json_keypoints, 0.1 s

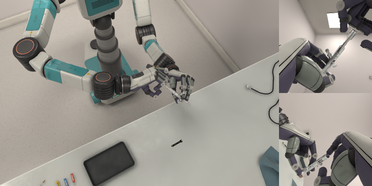R 672 3 1135, 59 58 -56, -26 80 55, 14, tips 17 24 104, 17 72 106, 6 36 86, -9 31 78, -18 32 70. L 711 51 1081, 89 -45 -12, -34 -46 -82, 21, tips 16 -29 122, 24 -65 122, 6 -66 123, -8 -29 64, -17 -31 56. Camera 1019 -266 1928, -42 20 -89, 45 89 -1
{"right": {"points": [601.1, -66.2, 1202.6, 676.3, -10.6, 1125.5, 667.5, 16.8, 1144.4], "thumb": [17.2, 24.4, 104.4], "index": [17.3, 71.8, 105.5], "middle": [6.0, 35.8, 86.1], "ring": [-8.6, 31.4, 78.2], "little": [-18.2, 32.3, 70.4]}, "left": {"points": [604.5, 104.4, 1095.3, 703.9, 41.4, 1064.1, 718.0, 60.5, 1097.8], "thumb": [15.5, -29.2, 121.9], "index": [23.7, -65.2, 122.4], "middle": [5.6, -65.6, 122.8], "ring": [-7.6, -28.7, 63.9], "little": [-16.9, -30.8, 56.4]}}

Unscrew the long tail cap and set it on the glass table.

{"right": {"points": [599.9, -64.6, 1203.2, 675.0, -9.8, 1125.6, 668.7, 16.0, 1144.5], "thumb": [17.2, 26.4, 104.4], "index": [17.3, 70.8, 105.5], "middle": [5.9, 36.0, 86.4], "ring": [-8.3, 31.2, 78.1], "little": [-17.8, 32.8, 70.3]}, "left": {"points": [604.5, 104.5, 1095.6, 706.3, 44.8, 1070.2, 715.5, 57.1, 1091.9], "thumb": [19.2, -53.0, 112.8], "index": [22.4, -55.8, 119.9], "middle": [5.7, -54.0, 118.5], "ring": [-7.7, -28.6, 62.9], "little": [-16.1, -30.8, 57.0]}}
